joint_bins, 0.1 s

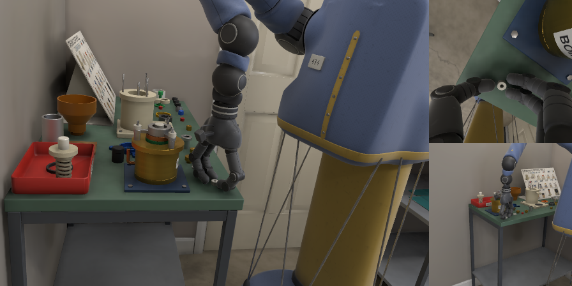R joints 122 5 -129 125 -45 9 -80, 538 58 2, -1 0 -100, 21 -98 0, 20, tips 0 -22 158, 15 20 160, -15 20 160. Torso joints 626. Camera 1015 742 400, -53 -78 -33, -85 52 13

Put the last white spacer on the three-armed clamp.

128 128 128 128 128 128 128 18 128 129 128 128 128 128 128 127 128 128
